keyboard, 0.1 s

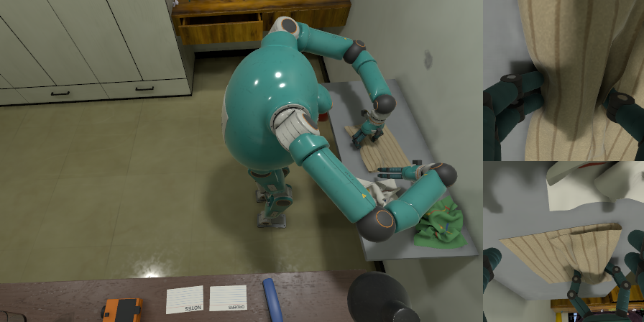R 561 938 517, -2 85 53, -100 -1 -2, 119, tips 0 -69 145, 12 68 147, -12 67 147. L 490 991 698, 1 100 -1, 97 -1 24, 50, tips 0 41 145, 12 -26 146, -12 -26 146. Base. Camera 1840, -4 85 53, 100 5 0

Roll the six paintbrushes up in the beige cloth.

R> x1 L> x11
